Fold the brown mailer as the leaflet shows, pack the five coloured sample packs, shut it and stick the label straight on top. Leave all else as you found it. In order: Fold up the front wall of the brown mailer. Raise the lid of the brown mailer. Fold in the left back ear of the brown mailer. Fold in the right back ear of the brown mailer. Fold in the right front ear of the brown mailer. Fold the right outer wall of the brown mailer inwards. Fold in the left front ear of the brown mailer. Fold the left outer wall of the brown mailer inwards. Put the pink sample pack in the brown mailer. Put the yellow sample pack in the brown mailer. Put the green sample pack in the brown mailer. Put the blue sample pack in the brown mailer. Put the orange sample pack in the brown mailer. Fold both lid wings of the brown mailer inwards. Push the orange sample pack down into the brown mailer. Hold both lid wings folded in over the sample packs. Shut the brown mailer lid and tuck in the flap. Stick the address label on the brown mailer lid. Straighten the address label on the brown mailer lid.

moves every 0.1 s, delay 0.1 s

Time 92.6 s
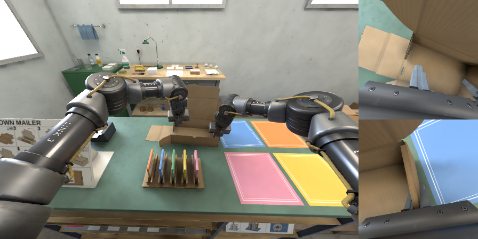C538 R558638383504594533600499491009e593549318 L499619386504594533600495503000e447541333 E506538

R502513501 L451499482484504503500e469480496
L465501471484505503500e476485496
L481502459484506503500e484488496
L495503450484506502500e492487496
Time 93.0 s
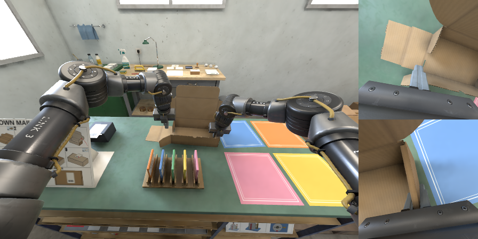C538 R559638383504594533600499491009e593549318 L482618378502599514600498498000e435533332 E506538

L501506450485505502500e496491497
L502519462490504502500
L501534478496503501500
L494531500
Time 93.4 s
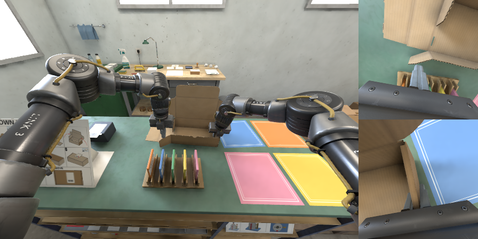C538 R558638383504594533600499491009e593549318 L481620361500600498600499491000e432530331 E506538

L488517515501501500500
L485505524502500500500
L486503527503500500500
L491502534506500499500
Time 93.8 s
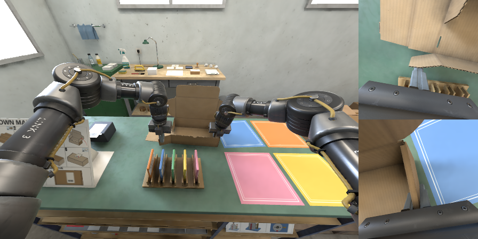C538 R558638383504594533600499491009e593549318 L477628363500600498599500489000e431535332 E506538

L498502541509500499500
L510501543509500499500
L523501540509500499500
L535501531508500499500
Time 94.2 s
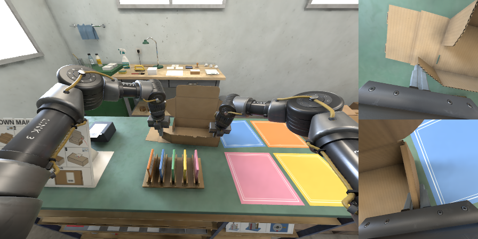C538 R559638383504594533600499491009e593549318 L476628377502600507599499489000e433537332 E506538

L542501521508500500500
L542501509506500500500
L540501500502500500500
L534502491497500500500
